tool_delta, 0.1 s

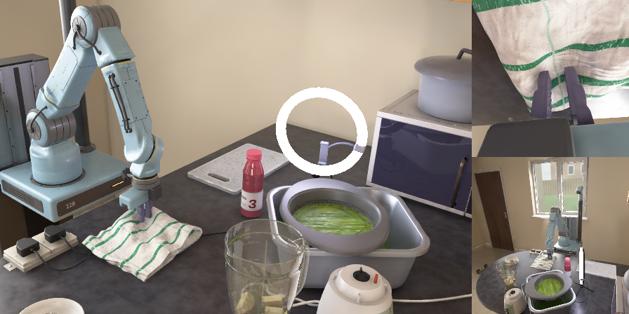R -218 677 1117, 0 100 1, -55 1 -84, 16. Camera 716, 1 41 91, 100 -3 0

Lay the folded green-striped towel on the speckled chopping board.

R501496476500500500500
